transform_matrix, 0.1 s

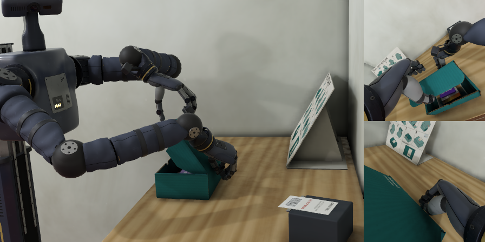R 637 -21 63, -21 42 -88, 90 44 0, 0, tips 13 42 123, 22 49 125, 4 51 125, -13 51 122, -27 53 109. L 504 10 226, 17 0 -99, -98 -2 -17, 76, tips 15 -1 124, 21 -92 125, 4 -93 125, -12 -94 121, -28 -94 107. Base. Camera 943 -1356 510, -29 93 -21, 96 28 -6
right matrix: -0.391 0.896 -0.210 0.637 0.791 0.444 0.421 -0.021 0.470 -0.001 -0.882 0.063; gripper: 0.000; thumb: 0.013 0.042 0.123; index: 0.022 0.049 0.125; middle: 0.004 0.051 0.125; ring: -0.013 0.051 0.122; little: -0.027 0.053 0.109
left matrix: 0.024 -0.985 0.172 0.504 -1.000 -0.024 -0.001 0.010 0.005 -0.172 -0.985 0.226; gripper: 0.076; thumb: 0.015 -0.001 0.124; index: 0.021 -0.092 0.125; middle: 0.004 -0.093 0.125; ring: -0.012 -0.094 0.121; little: -0.028 -0.094 0.107
base: 0.000 0.000 0.000

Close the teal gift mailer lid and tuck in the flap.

right matrix: -0.391 0.896 -0.210 0.637 0.791 0.444 0.421 -0.021 0.471 -0.002 -0.882 0.063; thumb: 0.013 0.044 0.123; index: 0.021 0.048 0.126; middle: 0.004 0.049 0.124; little: -0.027 0.054 0.109
left matrix: 0.024 -0.985 0.171 0.504 -1.000 -0.024 -0.001 0.010 0.005 -0.171 -0.985 0.223; thumb: 0.015 -0.002 0.124; ring: -0.013 -0.094 0.121; little: -0.028 -0.095 0.108
